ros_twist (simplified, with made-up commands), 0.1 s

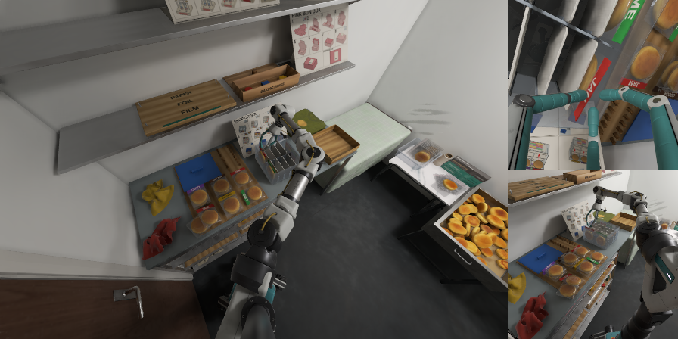R 240 -813 160, 33 29 -90, 67 60 44, 20, tips 0 -16 200, 14 8 200, -14 8 199. Base. Head -68 56. Camera 14 -80 1054, 21 -51 -84, -93 -37 0

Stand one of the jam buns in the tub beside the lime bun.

twist: {linear: {x: 0.000, y: 0.000, z: 0.000}, angular: {x: 0.00, y: 0.00, z: 0.00}}
gripper: {position: 0.020}
thumb: {thumb_x: 0.000, thumb_y: 0.000, thumb_z: 0.000}
index: {index_x: 0.000, index_y: 0.000, index_z: 0.000}
middle: {middle_x: 0.000, middle_y: 0.000, middle_z: 0.000}
cmd_vel: {linear: {x: 0.000, y: 0.000}, angular: {z: 0.00}}
head: {pan: 0.00, tilt: 0.00}
